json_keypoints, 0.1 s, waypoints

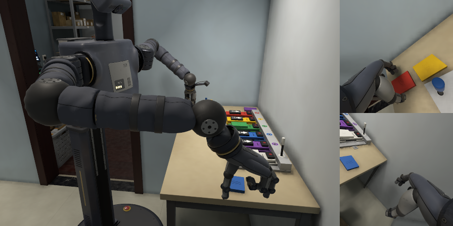R 671 -261 983, 0 -1 -100, 82 57 0, 79, tips 15 0 125, 24 93 126, 6 94 126, -10 40 66, -21 39 60. L 168 637 858, -1 0 -100, 33 -94 0, 65, tips 15 -6 124, 24 -86 125, 6 -87 125, -9 -40 66, -21 -39 60. Base. Camera 730 -745 1346, -44 83 -34, 89 46 -1
{"right": {"points": [670.6, -260.2, 1102.6, 630.0, -289.3, 982.7, 711.2, -232.5, 982.4], "thumb": [15.1, -0.3, 124.6], "index": [23.8, 93.3, 125.7], "middle": [6.4, 94.2, 125.6], "ring": [-9.9, 40.0, 66.2], "little": [-21.4, 38.7, 59.8]}, "left": {"points": [168.9, 637.1, 978.3, 182.3, 596.7, 858.3, 154.1, 677.3, 858.4], "thumb": [15.3, -6.3, 124.2], "index": [24.0, -86.0, 125.0], "middle": [5.9, -87.2, 124.9], "ring": [-9.4, -40.1, 66.2], "little": [-21.0, -39.0, 59.7]}, "base": [0.0, 0.0, 0.000]}

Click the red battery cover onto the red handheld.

{"right": {"points": [670.7, -260.1, 1102.4, 629.6, -289.6, 982.6, 711.8, -232.2, 982.2], "index": [23.8, 93.5, 125.7], "middle": [6.3, 94.5, 125.5], "little": [-21.2, 38.7, 59.8]}, "left": {"points": [167.9, 637.0, 958.6, 179.6, 602.9, 838.6, 156.1, 671.7, 838.7], "thumb": [15.4, -12.7, 124.2], "index": [24.0, -78.0, 125.0], "middle": [5.9, -80.9, 124.9], "ring": [-9.5, -40.2, 66.4], "little": [-21.6, -39.6, 59.5]}, "base": [0.0, 0.0, -0.001]}
